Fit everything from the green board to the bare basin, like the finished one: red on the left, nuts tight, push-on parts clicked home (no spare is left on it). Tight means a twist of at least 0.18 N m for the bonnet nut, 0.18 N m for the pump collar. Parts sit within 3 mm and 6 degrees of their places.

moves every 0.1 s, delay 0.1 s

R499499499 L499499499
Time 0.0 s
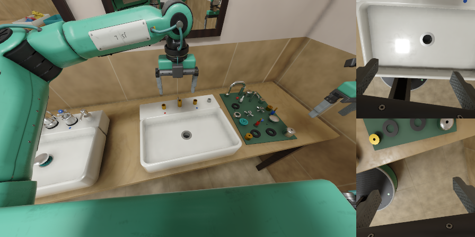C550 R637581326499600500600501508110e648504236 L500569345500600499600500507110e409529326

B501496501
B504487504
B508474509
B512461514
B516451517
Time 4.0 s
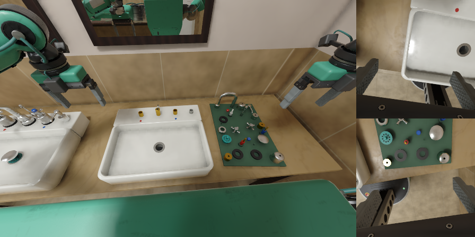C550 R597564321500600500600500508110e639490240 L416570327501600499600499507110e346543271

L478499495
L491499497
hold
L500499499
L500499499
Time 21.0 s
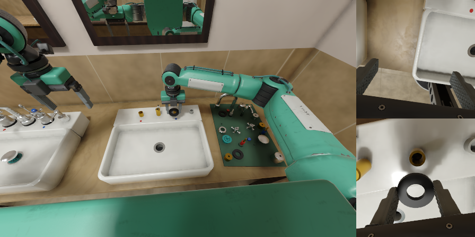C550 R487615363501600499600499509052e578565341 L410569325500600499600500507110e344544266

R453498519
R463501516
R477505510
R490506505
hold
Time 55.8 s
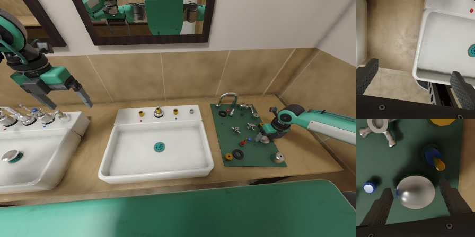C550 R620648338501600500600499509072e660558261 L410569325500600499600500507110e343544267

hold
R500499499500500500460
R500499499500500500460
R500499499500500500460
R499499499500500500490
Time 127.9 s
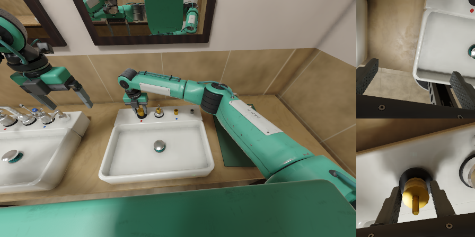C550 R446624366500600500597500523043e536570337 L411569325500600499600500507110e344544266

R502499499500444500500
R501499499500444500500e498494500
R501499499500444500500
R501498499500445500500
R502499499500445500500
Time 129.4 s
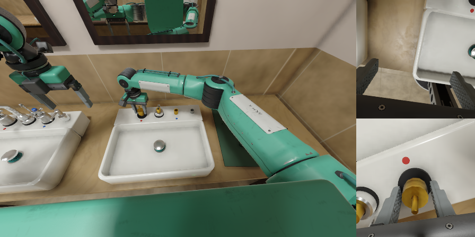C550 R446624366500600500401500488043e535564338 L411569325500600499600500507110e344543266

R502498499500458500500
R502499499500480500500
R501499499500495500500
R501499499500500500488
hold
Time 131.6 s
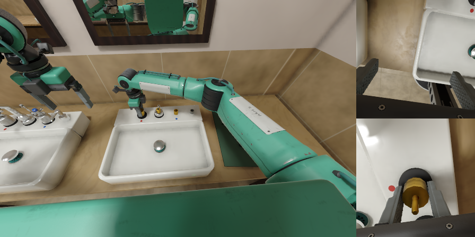C550 R446624366500600500516500599036e535567338 L411569325500600499600500507110e344544266

R501499499501552500500
R501499499501553500500
R501499499501553500500e497503499
R501499499501554500500
R501499499501553500500
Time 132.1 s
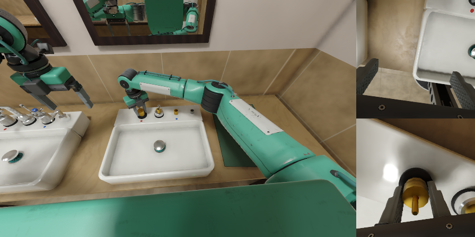C550 R446624366500600500590500544036e536569338 L411569325500600499600500507110e344544266

R501499499500553500500e496503499
R501499499500540500500
R501499499500519500500
hold
hold
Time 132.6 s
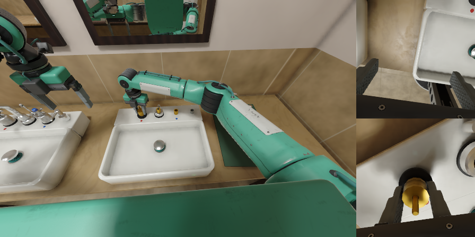C550 R446624366500600500598500481036e536570337 L411569325500600499600500507110e344543266

R501499499500504500492
R501499499500508500500
R501499499500509500500
R501499499500509500500
R501499499500510500500
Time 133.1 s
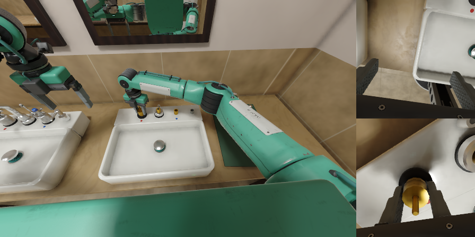C550 R446624366500600500596500471035e536571337 L411569325500600499600500507110e344544266

R501499499500510500500
R501499499500510500500
R501499499500510500500
R501499499500509500500
R501499499500509500500
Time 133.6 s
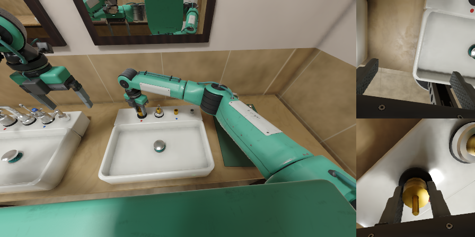C550 R446624366500600500589500455035e535572337 L411569325500600499600500507110e344543266

R501499499500510500500
R501499499500510500500
R501499499500508500500
R501499499500506500500
R501499499500499500500
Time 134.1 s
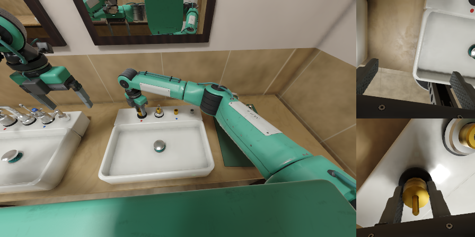C550 R446624366500600500582500443035e535572337 L411569325500600499600500507110e344544266

hold
hold
hold
hold
R501499499500499500515
hold
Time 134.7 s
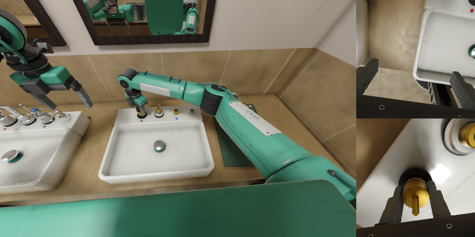C550 R446624366500600500583500444035e535572337 L411569325500600499600500507110e344544266

hold
hold
R501497499
R501489499
R502478499
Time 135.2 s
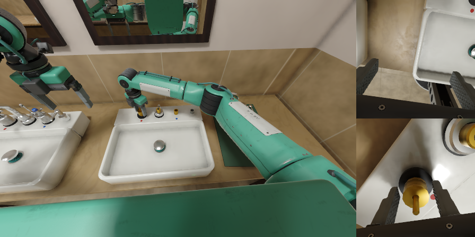C550 R446622366500600500583500444050e535572337 L411569325500600499600500507110e344543266

R506464500
R514458502500499500500
R528468505500495500500e523484508
R541484508500490500500
R550496511500488500500
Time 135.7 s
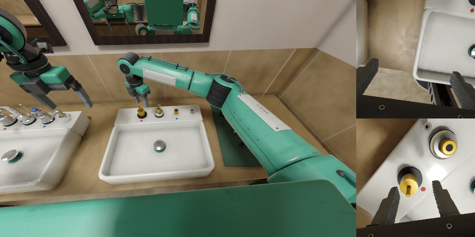C550 R456607369500600500587500450050e545564341 L411569325500600499600500507110e345543267

R555501511500488500515
R556503511500488500500
R555502511499488500500e547501500
R556502512499487500500
R556502512500488500500
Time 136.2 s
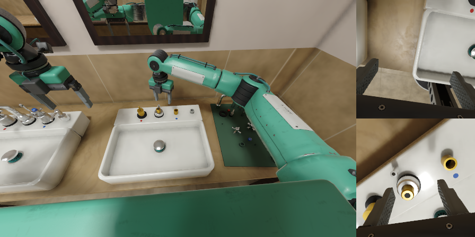C550 R484608375499600500596501471065e571566341 L410569325500600499600500507110e344544266

R557503512500488499500
R555503512500488499500
R555503511500488500500e541499490
R557503512500488500500e540497489
R556502511500488500500
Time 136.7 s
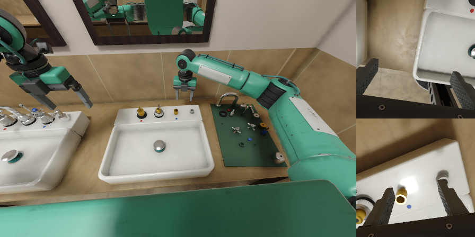C550 R513610382500600500600500493065e595566336 L410569325500600499600500507110e344544266

R555502511500488500500
R555502512500488500500
R556503512500488499500
R556503512500488499500e529495485
R555502511500488500500
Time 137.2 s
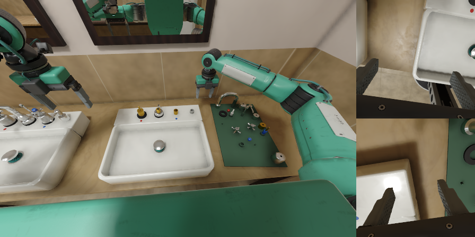C550 R541612389500600500599500515065e612566328 L410569325500600499600500507110e344544266

R556501512500488500500
R555502511500487500500
R555503512500487500500
R555503512500488500500
R555502512501488500500e515495489
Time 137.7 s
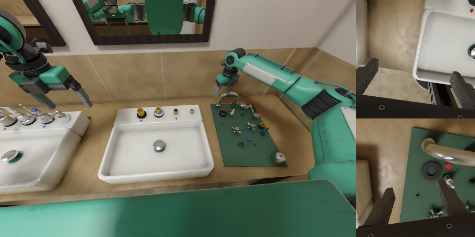C550 R570614396499600499593501537065e624565320 L410569325500600499600500507110e344544266

R556502511501488499500
R555502511501488499500
R553503511500488500500
R552503511500486500500
R549507510500486500500
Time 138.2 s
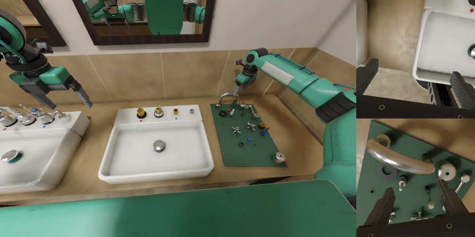C550 R598616403499600500582501557065e630564315 L410569325500600499600500507110e344544266

R543518509500490499500
R534530507501495499500
R518539503501498499500e496512501
R507541500e495513502
R500531499
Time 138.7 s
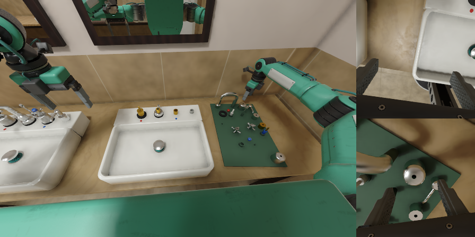C550 R612632407500600500576500565065e630569314 L410569325500600499600500507110e343544266

R499518499
R500507499
R500501498500500500500
hold
R500499499
hold
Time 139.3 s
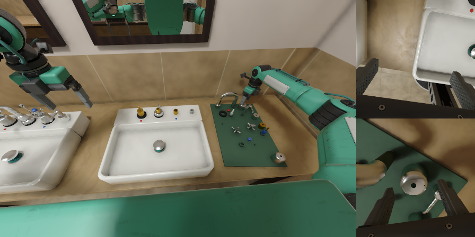C550 R612637407500600500576500565065e629571315 L410569325500600499600500507110e344544266

R499500499
R498506498
R498513497
R499520498
R499522499
R499519499
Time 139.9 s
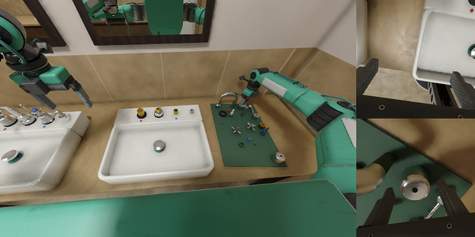C550 R612644406500600500576500565065e628574315 L410569325500600499600500507110e344544266

R499513499
R500505498
hold
R500499499
R500499499500501500460
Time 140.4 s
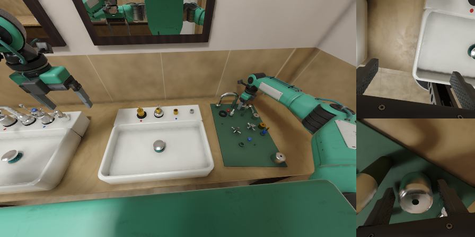C550 R611648406500600500576500565065e627576315 L410569325500600499600500507110e344544266

R500499499500501500460
R500499499500500500460
R500499499500500500490
R500497499500500500490
R500491499500500500490
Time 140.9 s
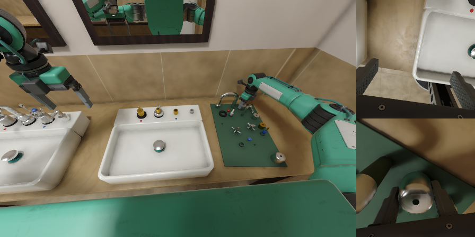C550 R611648406500600500577500564047e627576315 L410569325500600499600500507110e344544266

R500485499
R500483499
R499485499
hold
hold
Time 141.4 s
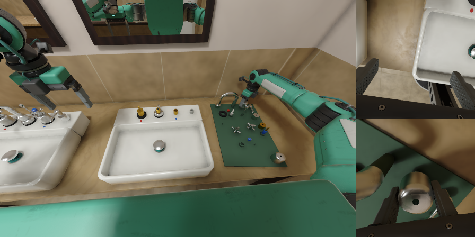C550 R611642406500600500577500564047e628574315 L410569325500600499600500507110e344544266

R500499499
hold
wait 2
R498498498
hold
hold
